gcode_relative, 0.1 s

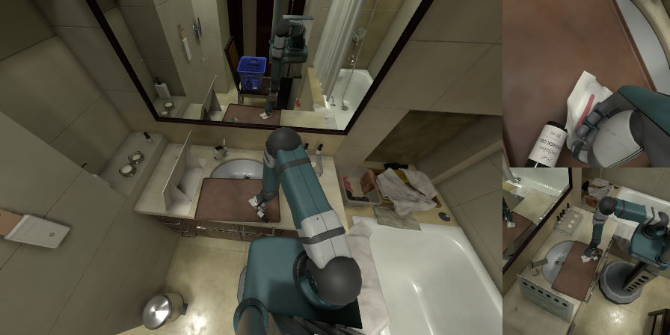R 393 164 801, -32 -27 -91, 76 50 -42, 6, tips 16 39 121, 20 59 123, 4 61 123. Base. Head 8 55. Camera 12 184 1754, 57 8 -82, 14 -99 0

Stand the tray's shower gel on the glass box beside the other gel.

G91 G1 X1.2 Y0.1 Z0.0 A-1.2 B2.2 C2.0 S2.5
M100 (thumb) -1.1 -10.8 3.7
M100 (index) 0.5 6.3 2.5
M100 (middle) -0.3 3.1 1.4
